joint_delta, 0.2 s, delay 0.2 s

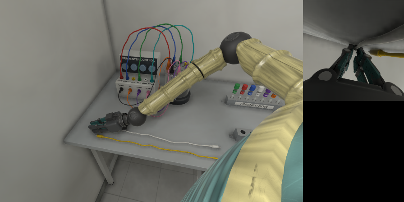R joints 89 15 56 105 -35 23 124, 660 279 30, 30 88 -37, -95 33 0, 12. Torso joints 662. Base. Camera 134 133 602, 73 -20 -66, -27 -96 -1

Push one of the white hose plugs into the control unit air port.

R533499495520526501494488
